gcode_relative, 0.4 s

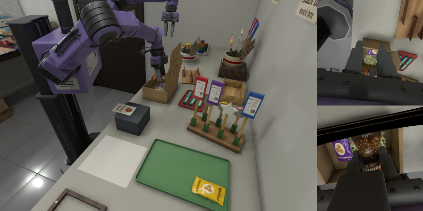R 488 -70 116, 16 -8 -98, -41 -91 1, 35. L 553 222 261, -8 -17 -98, 92 -40 0, 28. Base. Camera 417 -868 523, 6 80 -60, 100 -6 2

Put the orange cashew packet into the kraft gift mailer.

T1 G91 G1 X-2.8 Y3.2 Z-57.1 A0.2 B0.0 C0.0 S35.4
